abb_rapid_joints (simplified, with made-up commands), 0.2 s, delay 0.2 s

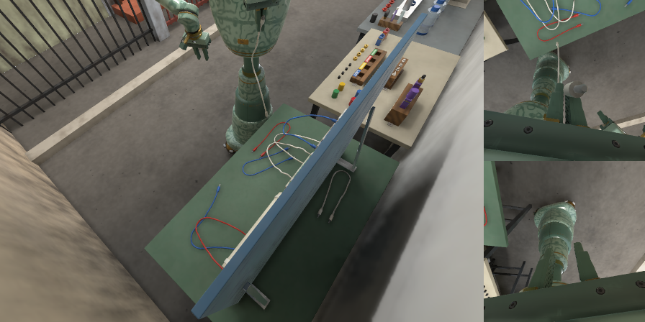R joints 111 33 -121 116 130 -80 96, 342 -140 1196, -17 1 -99, -1 -100 0, 30. L joints 112 37 -87 102 157 -126 144, 402 154 1399, -2 -3 -100, 52 -85 1, 5. Torso joints 556. Base. Camera 1215 354 1859, -47 -19 -86, -28 96 -6
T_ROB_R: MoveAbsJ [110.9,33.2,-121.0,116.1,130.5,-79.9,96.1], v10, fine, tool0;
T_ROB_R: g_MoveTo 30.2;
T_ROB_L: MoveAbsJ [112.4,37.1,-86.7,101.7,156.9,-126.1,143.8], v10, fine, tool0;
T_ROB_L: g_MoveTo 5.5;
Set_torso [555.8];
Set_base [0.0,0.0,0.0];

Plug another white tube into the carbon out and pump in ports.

T_ROB_R: MoveAbsJ [110.8,33.1,-121.0,115.9,130.5,-80.0,96.0], v150, fine, tool0;
T_ROB_L: MoveAbsJ [112.4,37.1,-86.7,101.5,156.9,-126.2,143.7], v80, fine, tool0;
T_ROB_L: g_MoveTo 0.0;
Set_base [43.5,-48.5,5.4];
